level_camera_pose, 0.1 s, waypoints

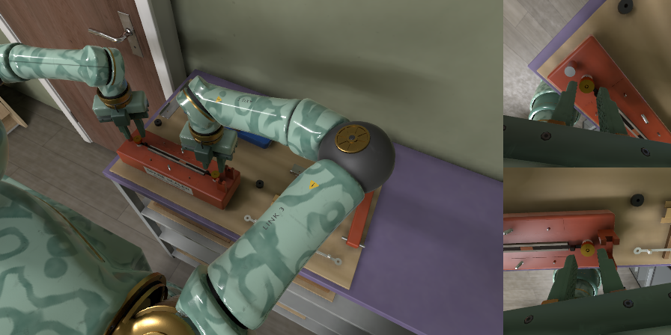R -82 607 385, 0 100 0, 96 0 -27, 28. L -295 622 493, -1 100 -1, 99 1 15, 28. Base. Camera 739, 1 85 53, 100 -1 0
R480652346500600500596500473028 L426655373499600499599501515028 B500500500

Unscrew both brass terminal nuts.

R480652346501600499534499406028 L426656373499600500569501428028
